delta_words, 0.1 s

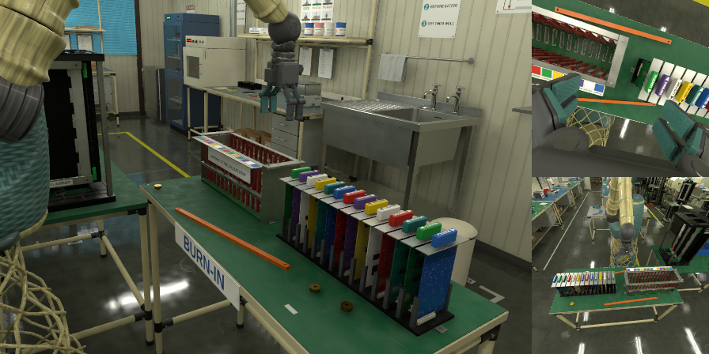R 50 204 1153, 1 100 1, 55 0 -84, 112. Base. Camera 538, 1 32 95, 100 -4 0

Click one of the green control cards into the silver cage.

R right 6 down 6 near 7 close 40
